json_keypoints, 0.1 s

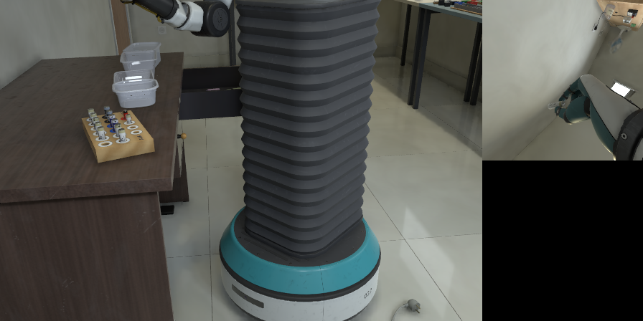R 655 -148 1251, 45 -26 85, 86 38 -34, 2, tips 16 35 124, 16 60 125, 7 44 66, -10 42 59, -21 41 53. Base. Camera 1106 797 1141, -65 -63 -42, -68 73 -3
{"arm": {"points": [600.2, -116.7, 1148.6, 645.0, -152.2, 1254.7, 664.2, -143.8, 1247.1], "thumb": [16.1, 34.7, 124.1], "index": [15.5, 60.1, 125.4], "middle": [6.7, 43.9, 65.7], "ring": [-9.8, 42.1, 59.0], "little": [-21.2, 40.5, 53.3]}, "base": [0.0, 0.0, 0.000]}

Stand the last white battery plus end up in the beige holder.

{"arm": {"points": [600.3, -111.1, 1143.6, 652.2, -141.8, 1247.9, 668.8, -133.6, 1240.1], "thumb": [16.2, 39.1, 123.0], "index": [15.9, 55.1, 124.0], "middle": [6.6, 44.0, 65.5], "ring": [-9.8, 42.2, 59.1], "little": [-20.8, 40.6, 53.3]}, "base": [-0.1, 0.1, 0.000]}
